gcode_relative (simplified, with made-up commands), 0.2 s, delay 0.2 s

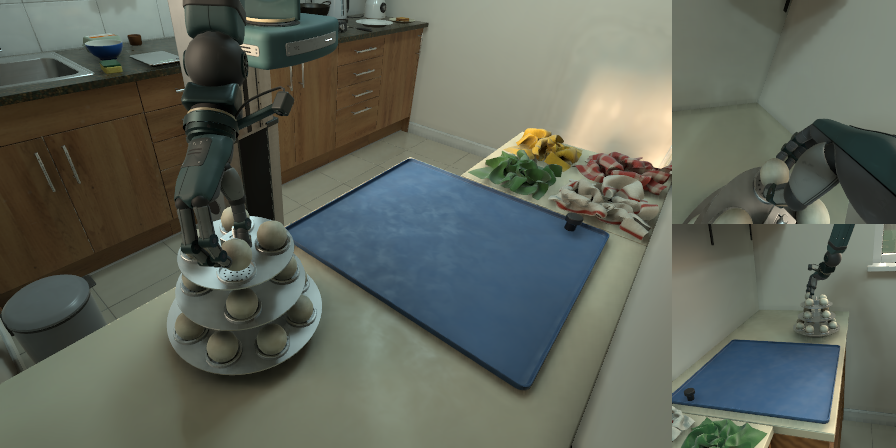R 408 -521 190, 32 -2 -95, 19 -98 8, 32, tips 15 21 124, 21 69 125, 4 67 125. Base. Camera 701 -770 494, -40 70 -59, 85 52 3

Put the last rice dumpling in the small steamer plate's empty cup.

G91 G1 X0.0 Y-0.1 Z-5.8 A0.0 B0.0 C0.0 S17.0
